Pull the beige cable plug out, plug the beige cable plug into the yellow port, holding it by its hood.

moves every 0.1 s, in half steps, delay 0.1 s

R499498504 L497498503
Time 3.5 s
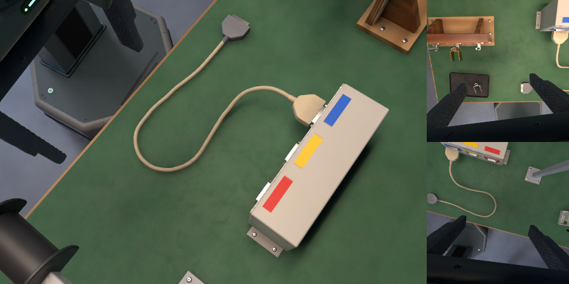C571 R464590291500600500451500413128e379535283 L545612380500600500450500413128e519560459

R505504507498500499500
R515512513
R531526522497502495500
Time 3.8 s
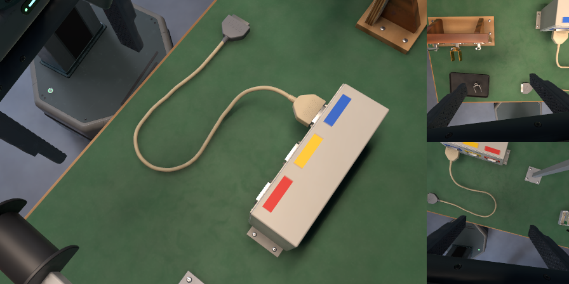C571 R464590292500600500451500413128e380536283 L545612380500600500450500413128e519560459

R548538531495504493500
R565554541494504492500
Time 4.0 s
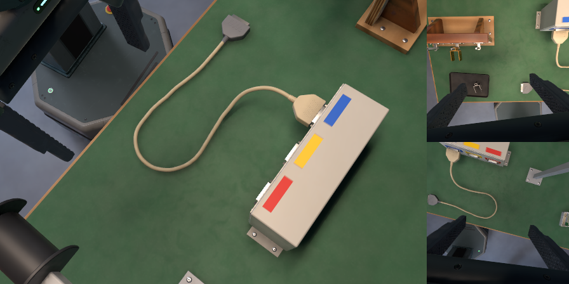C571 R467592293501600499450500413128e382536283 L545611379500600500450500413128e519560459

R580566548494504489500
R592578553492504488500e575522517
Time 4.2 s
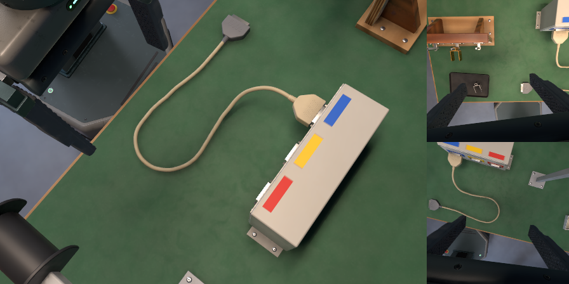C571 R472597296503600497449499414128e387538284 L545611379500600500450500413128e519560459

R595582556492506485500
R595584556492506485500
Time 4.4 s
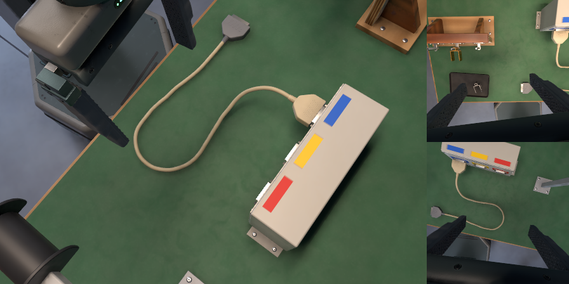C571 R480604301507600495448499415128e394539286 L545612379500600500450500413128e519560459

R596586554490506484491
R596586551489506485500
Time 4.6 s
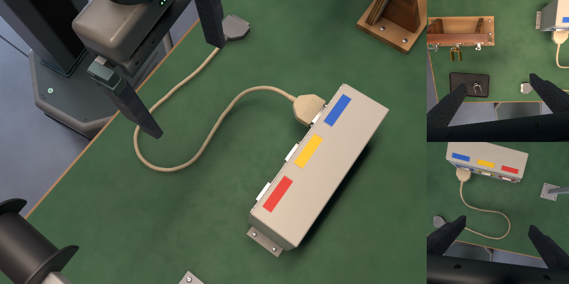C571 R488611305510599492446499416127e400542288 L545612380500600500450500413128e519560459

R596588551489506485492
R594590550492506485500e591544539
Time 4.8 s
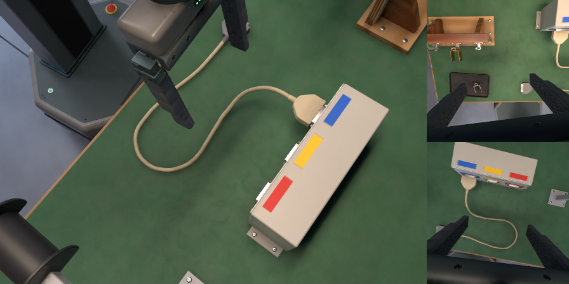C571 R496619309514598489445499417110e407545291 L545612380500600500450500413128e519560459

R594592547492506485491e588548542
R594594541492506485500e585552545 L499498502
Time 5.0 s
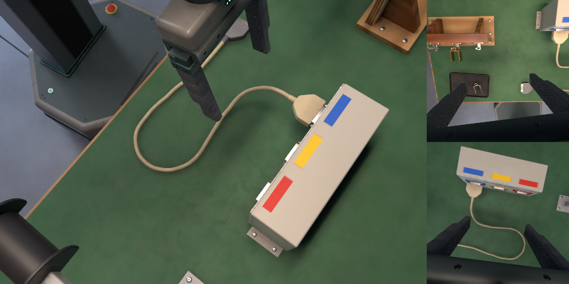C571 R504626314518598486443499418101e415548294 L545612380500600500450500413128e519560459

R592596537490504484491e586560548
R584594531492504485500e577564546
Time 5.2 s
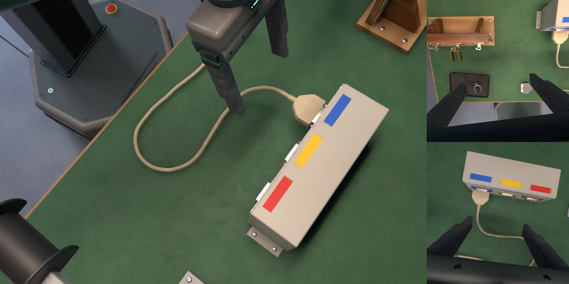C571 R512634317521596484442499419092e422553298 L545612380500600500450500413128e519560459

R573588523492504488491e564560542
R559578514495504490500
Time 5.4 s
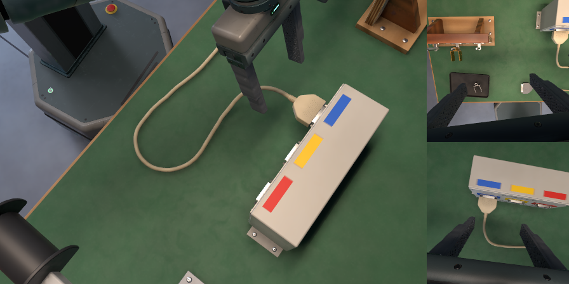C571 R519642320524595482441500419083e427558302 L546612380500600500450500413128e519560459

R546566505
R531552498
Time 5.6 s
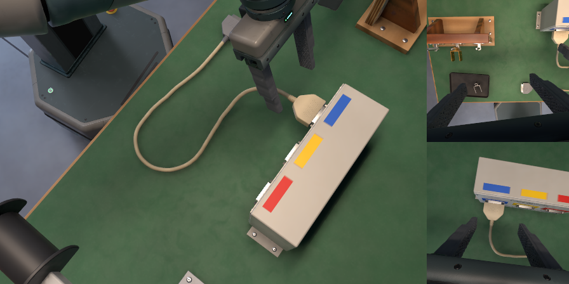C571 R524649321526594480440500420084e431562304 L546612380500600500450500413128e519560459

R520538496
R510522495
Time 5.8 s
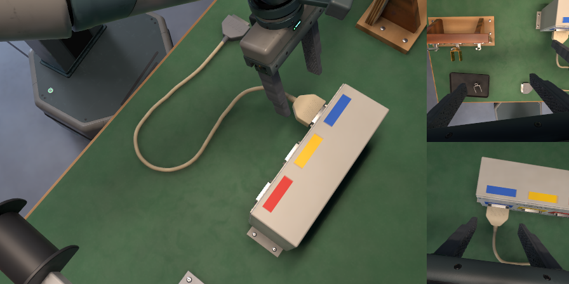C571 R527654321526594480440500420084e433565306 L546612380500600500450500413128e519560459

hold
hold
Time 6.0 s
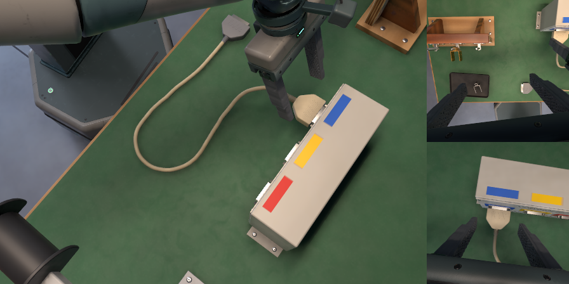C571 R528656320527594480440500420084e433566306 L546612380500600500450500413128e519560459

R499498502
hold
hold
